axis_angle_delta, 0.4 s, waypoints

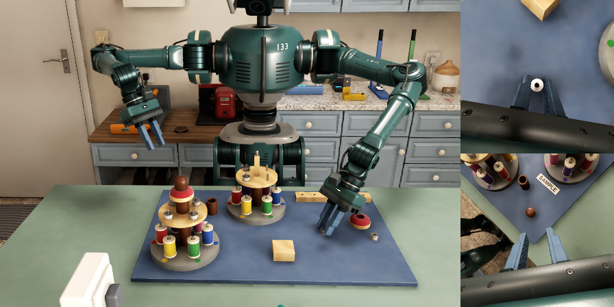R 384 -315 189, 27 39 -88, 82 -57 0, 31. L 559 150 28, 24 -43 -87, -87 -50 0, 20. Base. Camera 1435 -66 643, -91 -3 -42, -3 100 -1

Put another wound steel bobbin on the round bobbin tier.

right position: 0.0 0.0 0.0
left position: 0.0 -0.1 1.3; gripper: 0.0
base: 0.0 0.0 0.0
